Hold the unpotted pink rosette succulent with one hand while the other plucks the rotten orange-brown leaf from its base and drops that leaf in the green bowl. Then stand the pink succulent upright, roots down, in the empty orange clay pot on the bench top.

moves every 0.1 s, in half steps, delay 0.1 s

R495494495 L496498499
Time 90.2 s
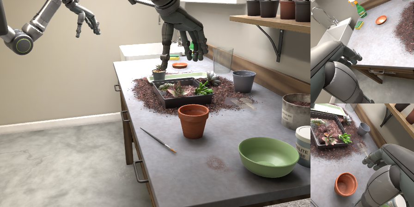C521 R515543455500600500566500575114t518487647i525624648m505625649r485625645l467623622e479441366 L407543641500600500434500425114t518513647i525376648m505376649r485375645l467377622e333543590

Lm500502500
Li498500500m500523498r500513501l500503501
Li495500500m500552482r500549492l502526508
Li494500499m502564454r502570465l507563495
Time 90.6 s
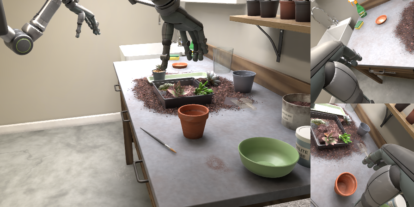C521 R515543455500600500566500575114t518487647i525624648m505625649r485625645l467623622e479441366 L407543641500600500434500425111t518513647i524376648m505391648r485384645l467380624e333543590

Li495500499m503545449r503558437l509571462
Lm502519464r502527445l506546446
Lr501505471l501513458
Lm500501492l500500484
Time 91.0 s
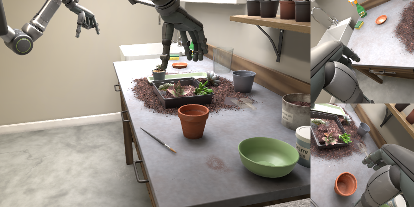C521 R515543455500600500566500575114t518487647i525624648m505625649r485625645l467623622e479441366 L407543641500600500434500424083t518513647i518376647m507448594r488452583l475456583e333543590

Lr501500498l501500496
Ll501500498
Ll501500498
Ri501500500r500488501l500497501
Ri502500500m502500500r500451492l502474508 Ll501499498
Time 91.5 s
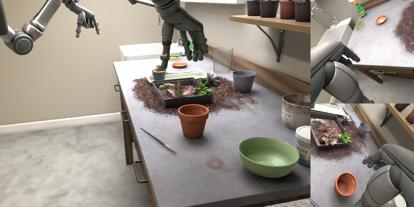C521 R515543455500600500566500575114t518487647i525624648m505625649r485625645l467623622e479441366 L407543641500600500434500425083t518513647i518376647m507448589r489453579l475455574e333543590

Ri503500500r502430465l507437495 Ll500499499
Rm502500500r503441437l509429462 Ll500499499
Rr502473445l506454446 Ll500499499
Rm501500500r501495470l501487458
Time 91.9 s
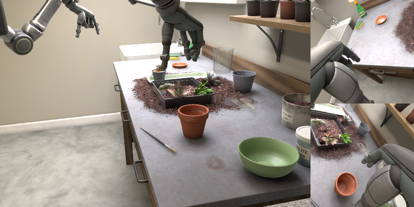C521 R515543455500600500566500575114t518487647i528624648m507625649r488548596l474548603e479441366 L407543641500600500434500425083t518513647i518376647m507448589r489453579l475454572e333543590

Rl500500484
Rl501500496
Rl501500498
Rl501500498
R497496493t500502501i500495501m500498500l500502497
R507500485500502498500t500506501i500492501m500494500e501492504
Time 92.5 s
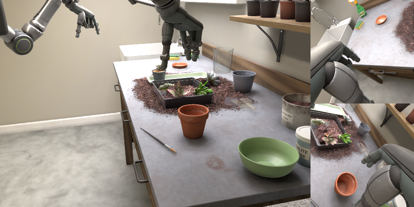C521 R515543455500600500566500575114t518487647i528624648m508625649r488547579l475545574e479441366 L407543641500600500434500425083t518513647i518376647m507448589r489453579l475453571e333543590

R524506475500506498500t500509501i500490500m500491500l500501498e500488508
R546516459502510498500t500511501i500490500m500490500e498500498
R566524443502512498500t500509500i500490500m500489500e491538474
R580534425503516497500i500490500m500489500e484570453
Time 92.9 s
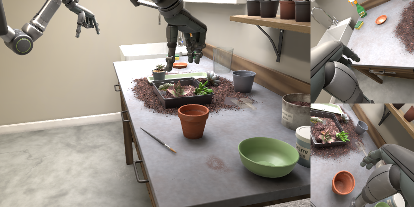C521 R519545452500600500568500574101t518495648i528612649m508616649r488547579l474547571e479440366 L407543641500600500434500425083t518513647i518376647m507448589r489453579l475453571e333543590

R587542410503518497500i500489500m500489500r500501500e478588442
R586548398503520497500t500501498i500489500m500489500e475592443
R581552393503520497500t500505500i500489500m500489500
R573554389503520497500t500509500i500489500m500489500
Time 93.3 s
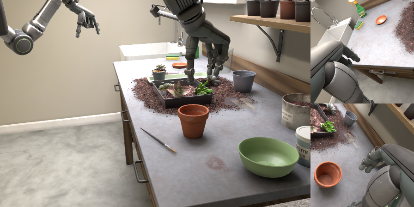C521 R534552439501600502574498567081t518502648i528598649m507601649r488548579l474546571e477451359 L407543641500600500434500425083t518513647i518376647m507448589r489453579l475453571e333543590

R565558387501520496500t500511500i500489500m500489500
R558562384501520496500t500511500i500495500m500489500
R550564382501520496500t500511500i500495500m500495500
R542568380499520496500t500511500m500495500
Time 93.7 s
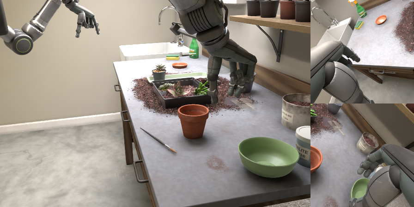C521 R546561421503600503581496558055t518513648i528585649m507587649r488548579l474546571e472464352 L407543641500600500434500425083t518513647i518376647m507448589r489453579l475453571e333543590

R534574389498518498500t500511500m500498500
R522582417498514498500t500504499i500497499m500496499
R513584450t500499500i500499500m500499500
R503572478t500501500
